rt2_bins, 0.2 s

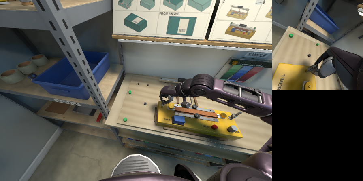R 397 -176 142, 0 0 -100, 71 71 0, 6, tips 12 25 105, 13 50 106, 5 37 54, -8 36 48, -18 35 44. Base. Camera 128 -8 546, 66 -4 -75, -7 -100 0

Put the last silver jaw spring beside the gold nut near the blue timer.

0 128 128 124 128 128 128 255 128 128 128 128 128 128 128 128 128 128 128 128 128 128 128 128 128 128
